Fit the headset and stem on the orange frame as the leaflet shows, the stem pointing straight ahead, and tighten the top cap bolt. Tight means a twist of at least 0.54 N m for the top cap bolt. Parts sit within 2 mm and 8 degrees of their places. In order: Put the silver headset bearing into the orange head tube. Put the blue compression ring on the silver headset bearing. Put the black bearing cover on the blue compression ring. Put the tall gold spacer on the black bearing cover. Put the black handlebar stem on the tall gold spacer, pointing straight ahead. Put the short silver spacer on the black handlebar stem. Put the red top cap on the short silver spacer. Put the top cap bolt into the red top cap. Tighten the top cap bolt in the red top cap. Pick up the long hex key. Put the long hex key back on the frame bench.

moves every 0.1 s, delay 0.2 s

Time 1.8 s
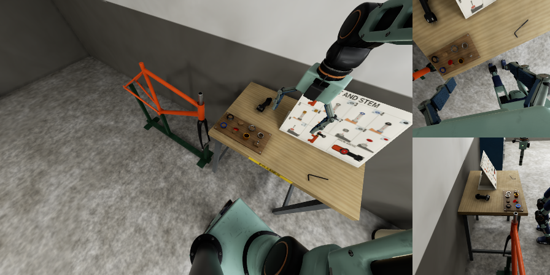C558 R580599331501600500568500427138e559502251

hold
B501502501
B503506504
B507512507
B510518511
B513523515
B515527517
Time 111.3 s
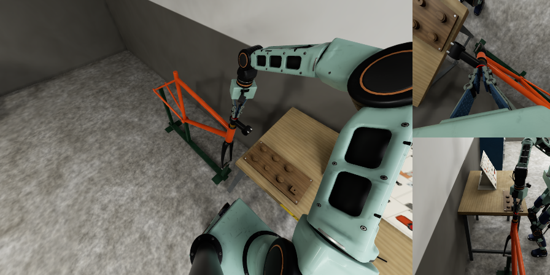C558 R539634371500600500400500495009e572535295

R500500500500514500500
R500500500500529500500
R500500500500544500500
R500500500500554500500
R500500500500558500500
R501500500499559499500
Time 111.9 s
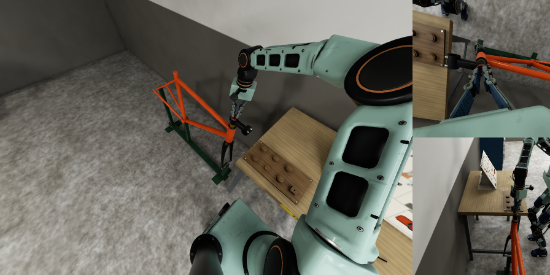C558 R539634371500600500410500543009e570533295

R501500500499560499500
R501500500499561499500
R501500500500561499500
R501500500499560499500
R501500499499560499500
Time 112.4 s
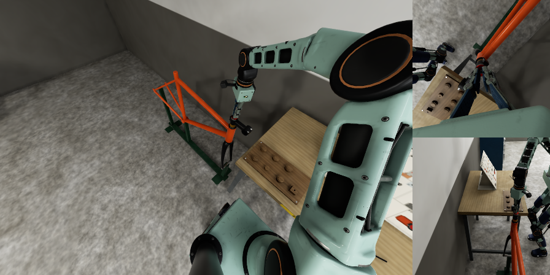C558 R539634371499600500499500600009e561529294

R501500499499560499500
R501500499499560500500
R501501499499560500500
R501501498499559499500
R501501498499560499500
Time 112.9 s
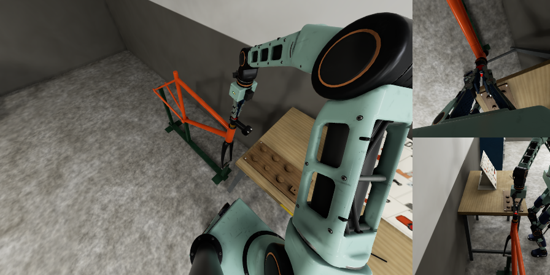C558 R539634371499600500590500544009e552526293

R501501498499560499500
R500501498499560500500
R500501498499560500500
R500501499499560500500
R500501499499559500500
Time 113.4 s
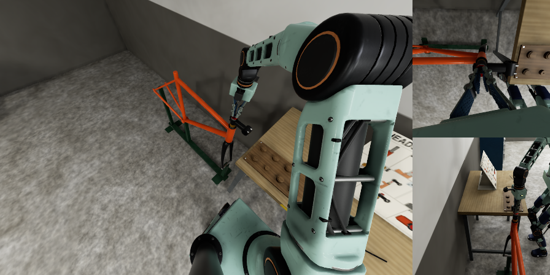C558 R539634371500600501579501439009e544525292

R499501499499560500500
R499501499499560499500
R499501500499559499500
R499501500499560500500
R500501500500560500500
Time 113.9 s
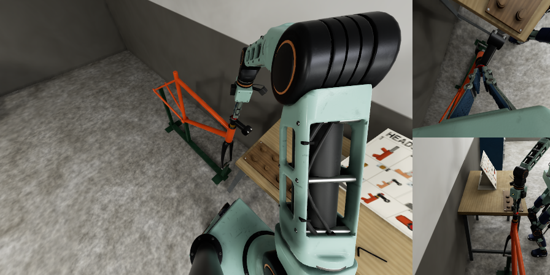C558 R539634371500600500480500402009e535525292

R500501500500560500500
R500501501500559500500
R500501501499552499500
R500501500499541499500
R501501500500524499500
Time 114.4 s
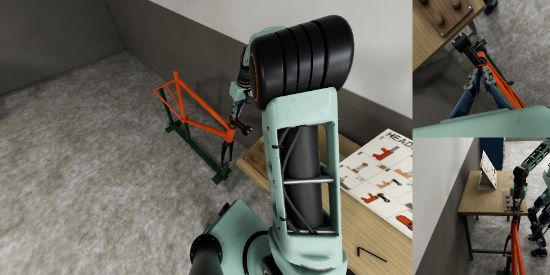C558 R539634371499600500404499473008e527527292

R501501500
R500500500500495500500
hold
hold
hold
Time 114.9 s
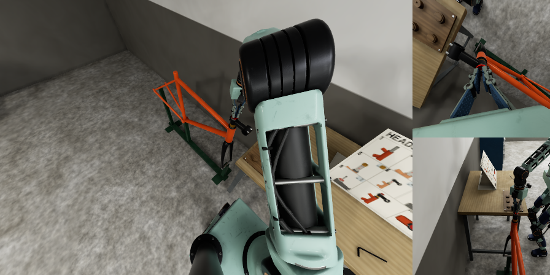C558 R539634371500600500400500497008e523528292

hold
R500499500500499500510
R500498500500499500516
hold
hold
hold
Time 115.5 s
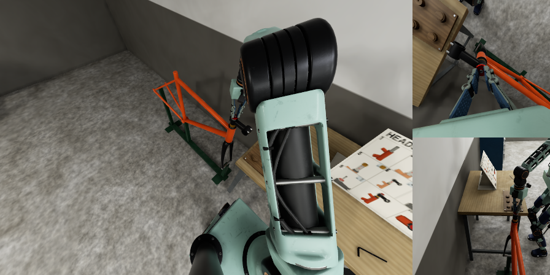C558 R539634371500600500400500496022e524528292

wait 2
R500493500
R501485500
R503474497
R507468492500500500497
R518472478500499500500
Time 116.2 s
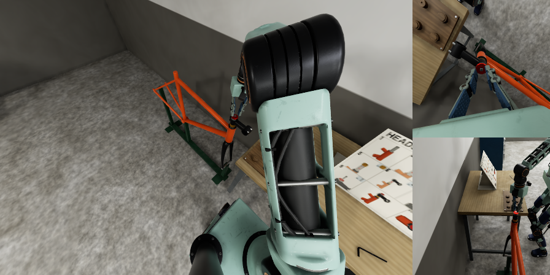C558 R539629370500600500400500496024e524527291

R531482464500496500500
R538496456499493501500
R540505454499492500500
R540510453499491500500
R540510452499491500500
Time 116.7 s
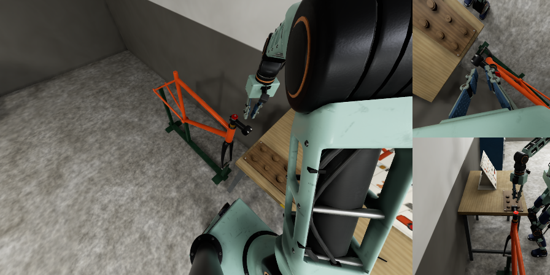C558 R553620354499600500401499489021e530515279

R540510453499491499500
R540511454500491499500
R540511453500491500500
R540510453499491500500
R540510453499491499500
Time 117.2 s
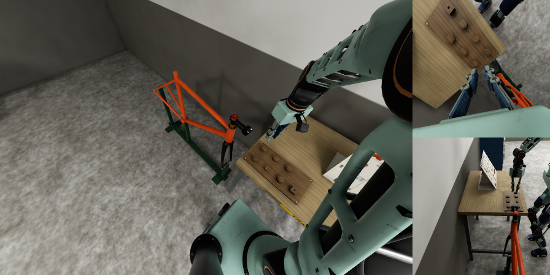C558 R574626329500600501404500472021e540506266

R540510454499491499500
R541510453499491500500
R541510453500491500500
R540511454500491499500
R539511454499490499500
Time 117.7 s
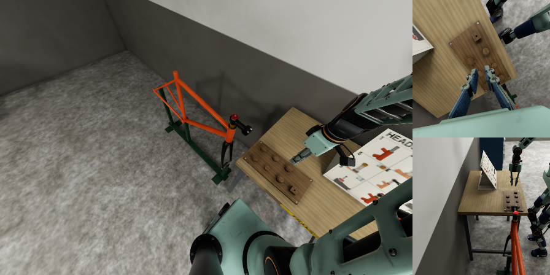C558 R596632303499600500410499456021e549503258

R539511454499490500500
R540510453499491500500
R540510453500491499500
R540510455500491499500
R540511454499491499500
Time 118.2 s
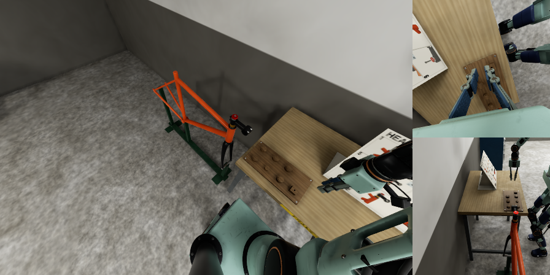C558 R617637278499600500419499441021e560504256

R540511454499490499500
R540510454500490499500
R540510453500491500500
R539511454499491500500
R540511453499491499500
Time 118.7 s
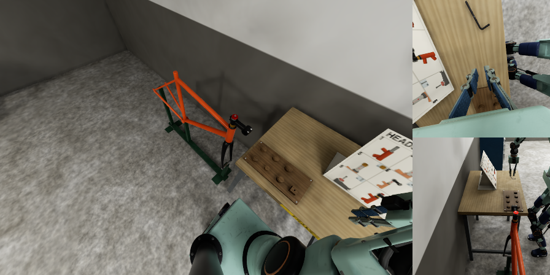C558 R639643253499600500430500428021e577508254

R540510454500491499500e535518487
R538511455500491499500
R533516462500490499500
R525521471500491499500
R514523483500493499500
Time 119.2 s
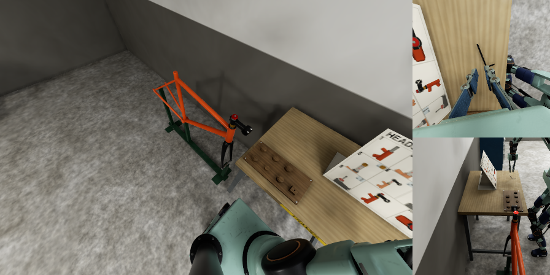C558 R660649228499600500443499418021e597518247

R506522493499495499500
R501515499499497499500
R500508501
R499504500
R500502500
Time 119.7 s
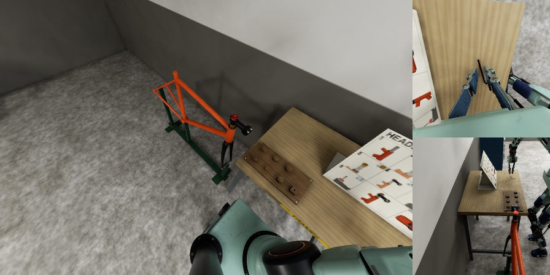C558 R665659222499600500452499412021e608526242

hold
hold
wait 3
R499506501500500500493
R498512503
R497515503
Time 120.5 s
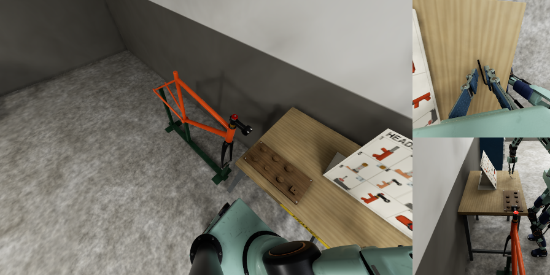C558 R665660222500600499452499412021e608527242

R497515503
R498513501
R499511500
R500507500
R500504500
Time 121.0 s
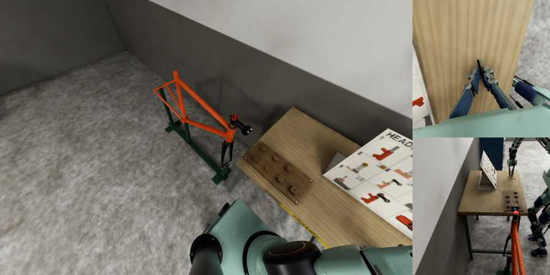C558 R664668223499600499452499412014e611530242

hold
hold
hold
R501503500500500500493
hold
R500502500500500500500
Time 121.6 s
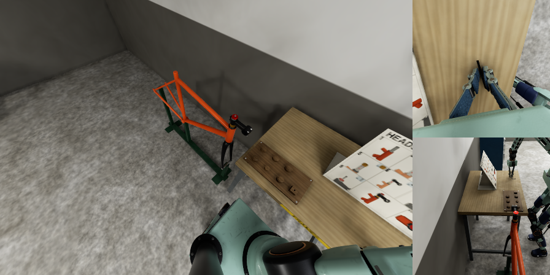C558 R664669223500600500452500412013e612531242

hold
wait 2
R500495500
R499487501
R497475505500501500500
R493468512500503500500
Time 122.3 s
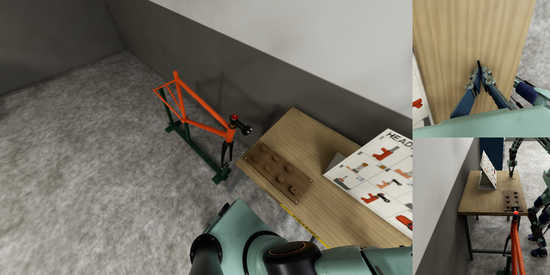C558 R664669223500600500452500412005e612531242

R485469526500504500500
R477477539500505500500
R472486547500506501500
R470494549500507501500
R470497550500507501500
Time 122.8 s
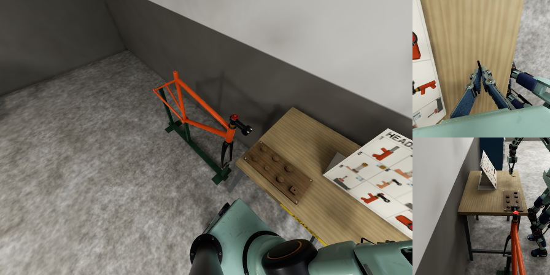C558 R658655233501600500447500415005e600520248

R470497550500506500500
R470497550500506500500
R470498550500506500500
R470498549500506501500
R471498548501506501500
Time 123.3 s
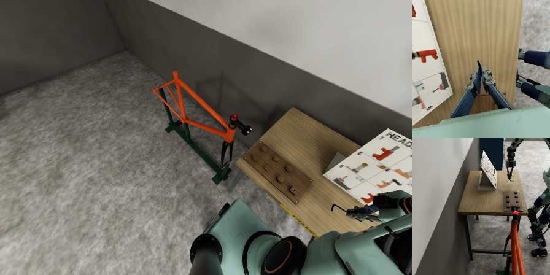C558 R642652260501600500437500422005e585515260

R474504543501507501500
R479512534500506500500
R488518521500505500500
R495520509501504500500
R499516502
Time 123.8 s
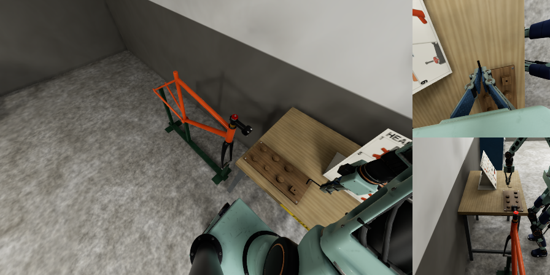C558 R627654284500600499429500430005e575515271

R500509500
R500504500
hold
hold
hold
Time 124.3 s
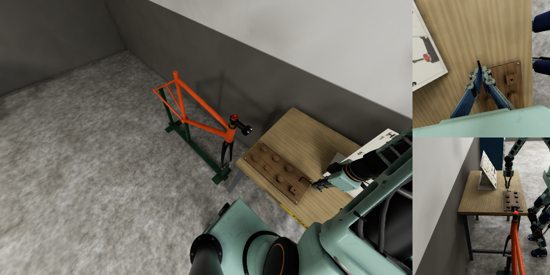C558 R626661287500600500426500432005e577519275

hold
R499507501
R498514502
R498515502
R499509501
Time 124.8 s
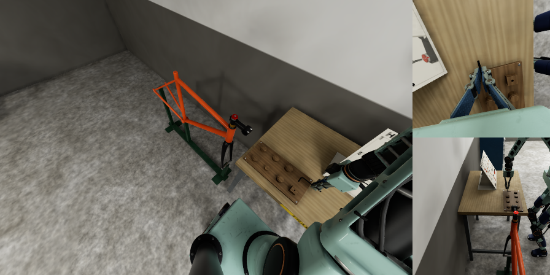C558 R626663287500600500426500432005e578519275

R500505500
hold
R500501500
R500501500500500500508
hold
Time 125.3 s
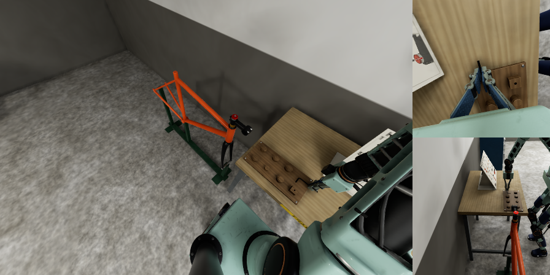C558 R626667287500600500426500432005e581522277

hold
R499501499
hold
hold
hold
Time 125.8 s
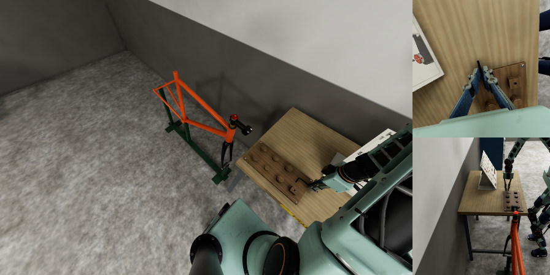C558 R625667287500600500426500432013e581522277

R504501496
R508500492
R507503493
R502506497
R500507500
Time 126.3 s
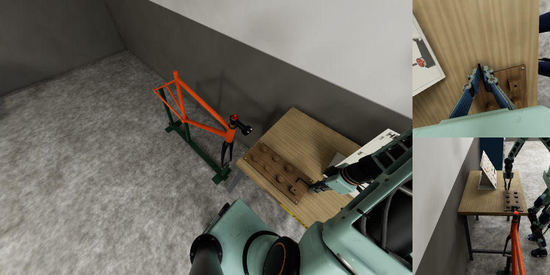C558 R628667285500600500426500432014e582522276

R500507500
hold
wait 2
R500502500500500500493
R500502500500500500493
R500502500500500500493
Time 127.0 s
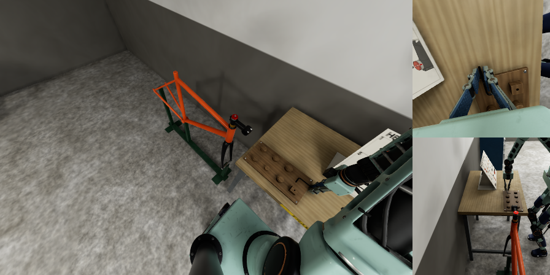C558 R628669285500600500426500432014e584523276

R500502500500500500492
hold
hold
R500501500
hold
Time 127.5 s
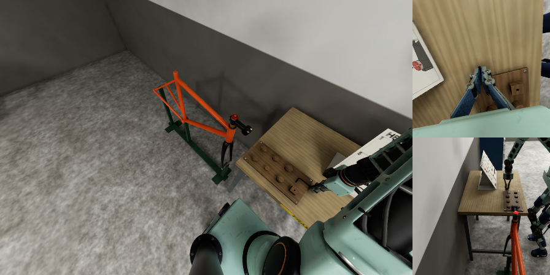C558 R628669285500600500426500432004e584524276

hold
R500494500
R500485500501500500500
R499472502506500501500
R496463506513500502500
R489453516520499503500e490468449
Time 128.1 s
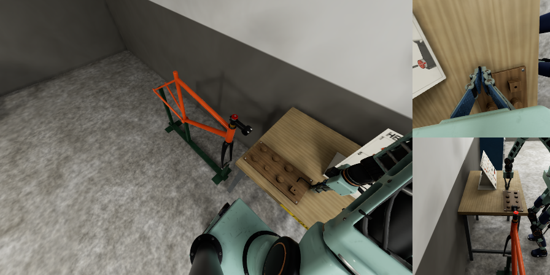C558 R627665285500600501426501432004e582522275

R480448527525496505500e486471448
R471456539526494507500
R465468547526493508500
R461477553526493509500
R459481555526494509500
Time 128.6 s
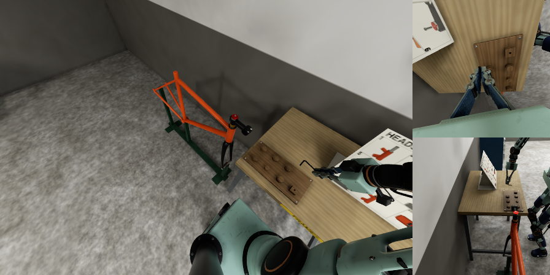C558 R618642298491591539429522433004e576507252

R458484556526495508500
R458484555526495505500
R459484553525495502500
R459484553524494500500
R458484554524492497500
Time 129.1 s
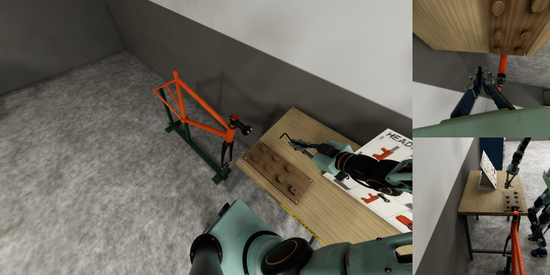C558 R596632327476563574433544441004e581509250

R458485554524490493500
R458485554525487488500
R457484554526484483500
R457484553527481479500
R458486552529480477500
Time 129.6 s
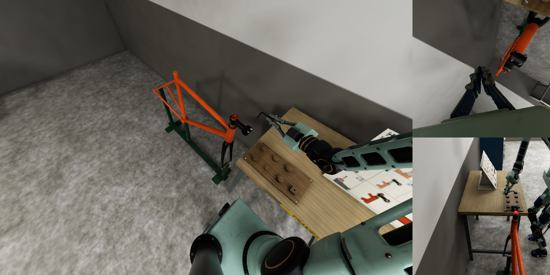C558 R574623356466530589452576456004e589518262

R464497544529483478500
R473509532526488482500
R484518518519493487500
R493521507512497492500
R498517501506499496500
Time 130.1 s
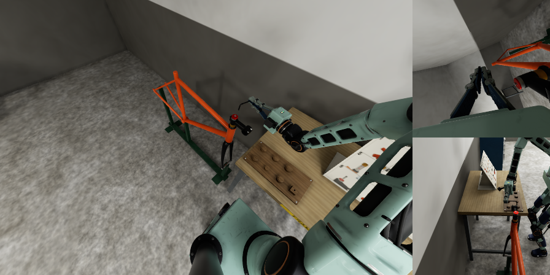C558 R556620378446503584495600492004e593536282

R499511500
R499505500
hold
hold
hold
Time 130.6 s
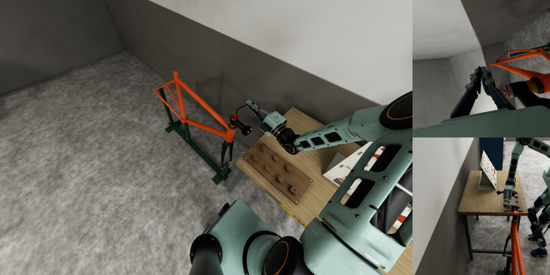C558 R555627379445500584500600500004e596546287

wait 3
R500501500
R499503500e498502503
R499504500e497503504
R499505501
R500505500
R500504500
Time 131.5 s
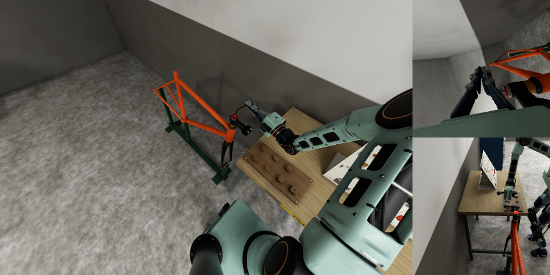C558 R555628379445500584500600500004e596546288

R499503500
R499503500
hold
R500502500
hold
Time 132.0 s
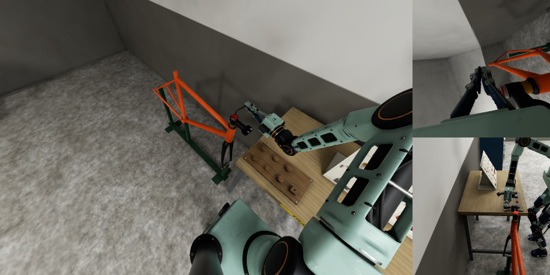C558 R555630379445500584500600500004e596548289

R500501500
R500501500
R500502500
R500503500
hold
R499502500
